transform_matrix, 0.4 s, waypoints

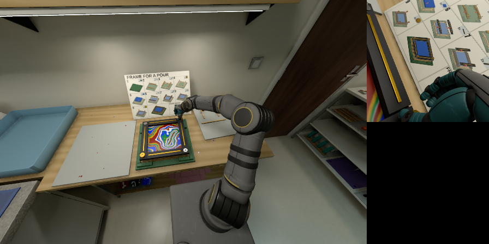R 573 93 76, 3 2 -100, 88 47 4, 30, tips 31 19 103, 20 62 106, 5 62 105. Base. Head -9 49. Camera 15 150 652, 65 -10 -75, -15 -99 0
matrix: -0.468 0.883 0.033 0.573 0.884 0.468 0.018 0.093 0.000 0.037 -0.999 0.076; gripper: 0.030; thumb: 0.031 0.019 0.103; index: 0.020 0.062 0.106; middle: 0.005 0.062 0.105
base: 0.000 0.000 0.000
head: -0.150 0.850

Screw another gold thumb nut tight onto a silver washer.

matrix: -0.482 0.875 0.032 0.575 0.876 0.482 0.018 0.085 0.000 0.036 -0.999 0.075; gripper: 0.028; thumb: 0.006 0.021 0.103; middle: 0.005 0.061 0.105
base: 0.000 0.000 -0.001
head: -0.149 0.848
